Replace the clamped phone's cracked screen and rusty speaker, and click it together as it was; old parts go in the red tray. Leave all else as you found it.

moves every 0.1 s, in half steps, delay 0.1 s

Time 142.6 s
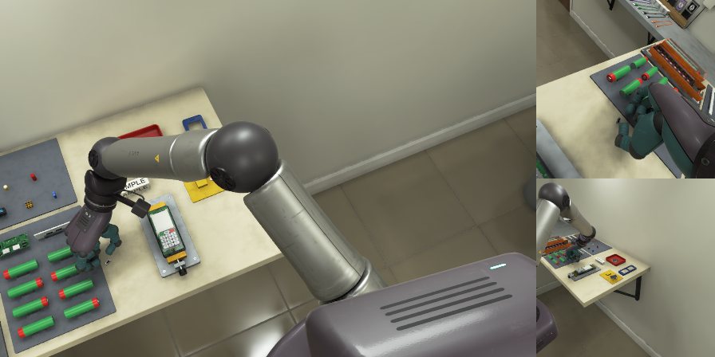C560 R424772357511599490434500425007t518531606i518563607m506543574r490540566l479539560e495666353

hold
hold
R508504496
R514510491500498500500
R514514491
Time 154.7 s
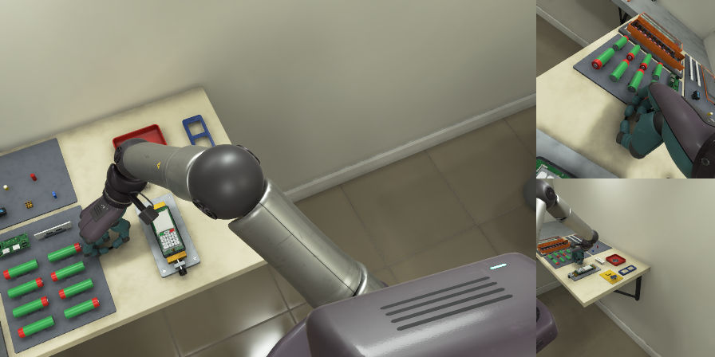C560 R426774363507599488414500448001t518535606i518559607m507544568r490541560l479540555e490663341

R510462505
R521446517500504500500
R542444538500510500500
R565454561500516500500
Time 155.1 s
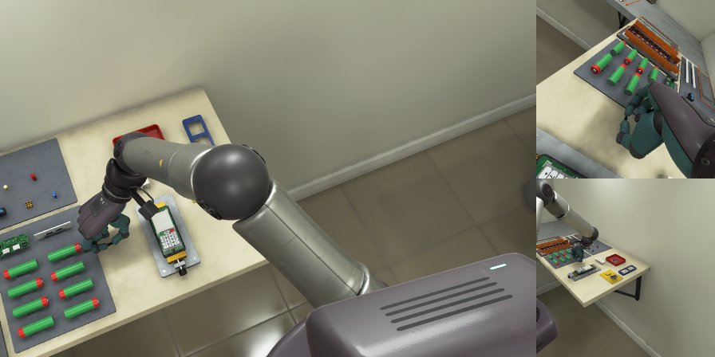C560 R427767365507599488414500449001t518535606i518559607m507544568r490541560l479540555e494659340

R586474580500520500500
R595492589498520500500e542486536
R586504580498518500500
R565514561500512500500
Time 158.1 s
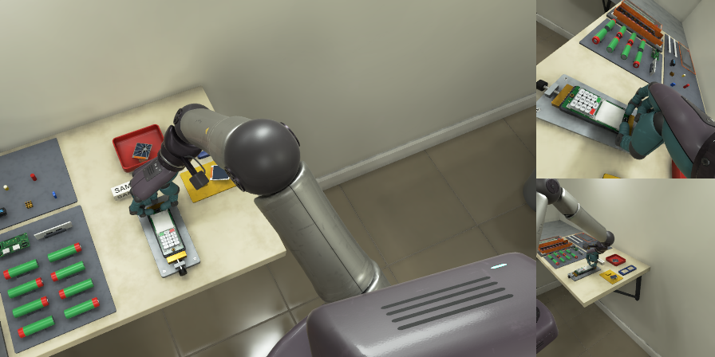C560 R448768382505599487407500463006t517532606i518562608m507544568r490541560l479540555e502657347

R499486510m500499505l500499503
R499492510r500500502
Rr500500502l500499503
Rm500501502r500500502
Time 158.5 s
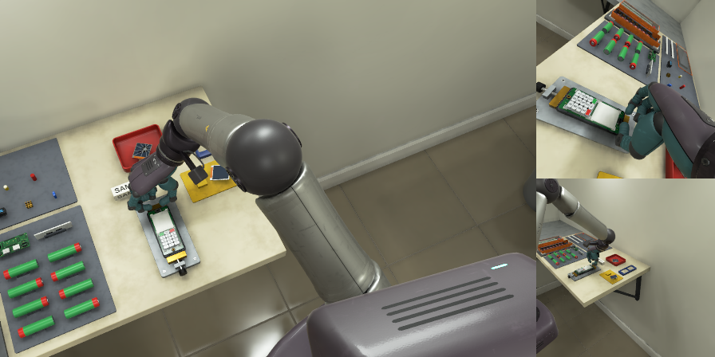C560 R448766384505599487407500463005t517532606i518562608m507543572r490541563l478539558e502657347

Rr500500502
hold
Rr500499501
R502496500t499493500i499506500r500499501
R502480500t499486502i499513500
R502460500r500500501
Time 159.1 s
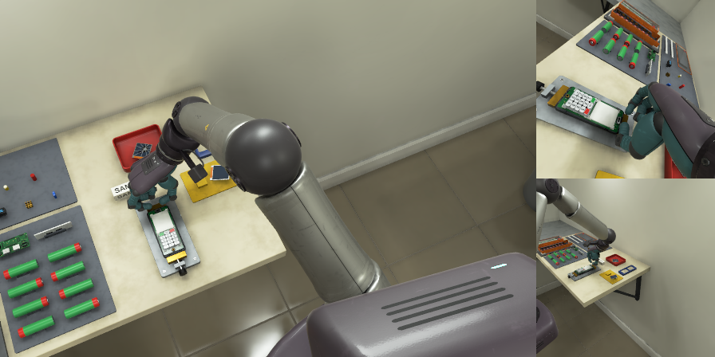C560 R448765384505599487407500463011t517529606i517565608m507544574r490540565l478539559e502656347

R502446498t499493500i499507500
R502444498t500498499
R504458500
R504478500
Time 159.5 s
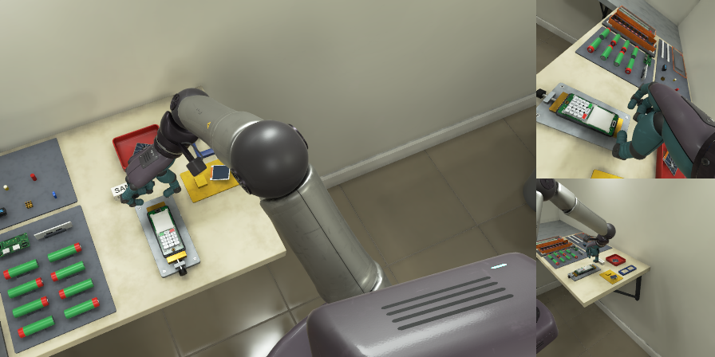C560 R448757384505599487407500463025t516519607i516575608m507544574r490540566l478539559e505653344

hold
hold
hold
R500498500500504500500
R494498502500510502500
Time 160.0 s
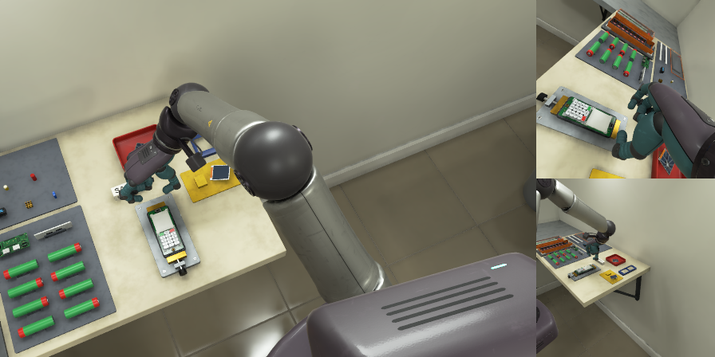C560 R448756384505599487407500463025t517519606i516575608m507544574r490540566l478539559e505653343

R486498507500522504500
R477496511500534506500e510492495
R471496516500548508500e514488493
R467494522499560510500e517484489
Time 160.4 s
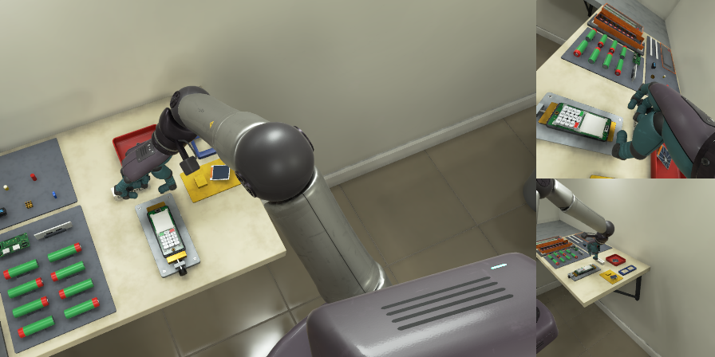C560 R444755386500599486402497480025t517519606i516575608m507544574r490540566l478539559e506651342

R471492528497572512500e519482485
R478492533495584512500e521480481
R490492539493594510500e525478479
R506496542488600509500e525478477
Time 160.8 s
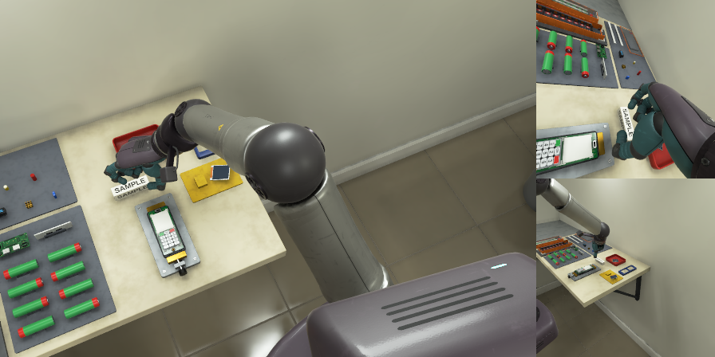C560 R438754391487598486404491527025t517519606i516575608m507544574r490540566l478539559e509648340

R529500549492602506500e527480479
R555506557500594500500e529480484
R579508562510584491500e532482490
R597510561513574483500e532484496
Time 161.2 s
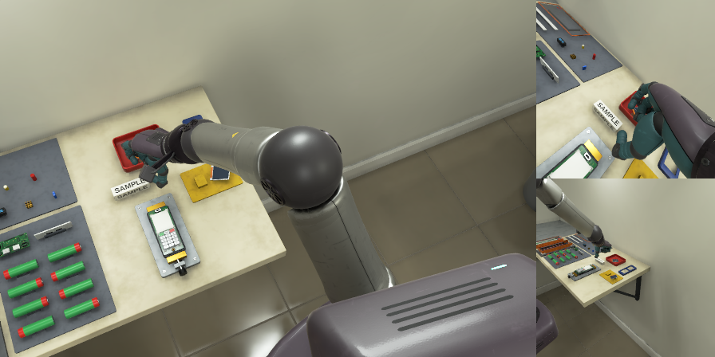C560 R445755401480598494433491574025t517519606i516575608m507544574r490540566l478539559e514645337

R609510552515568479500e530486496
R614508538513564475500e528488497
R613506526513558475500e524490495
R609504514509552476500e522492495
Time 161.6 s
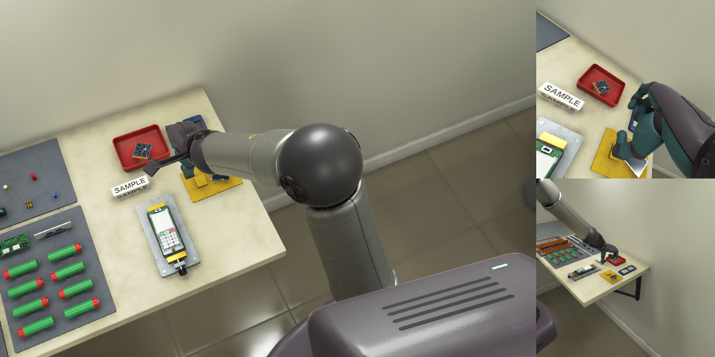C560 R464757409493599507466491593025t517519606i516575608m507544574r490540566l478539559e519643336

R598502505507544478500e518492497
R582500498505536480500e516494497
R566498497505528484500e512496499
R546498496503520488500
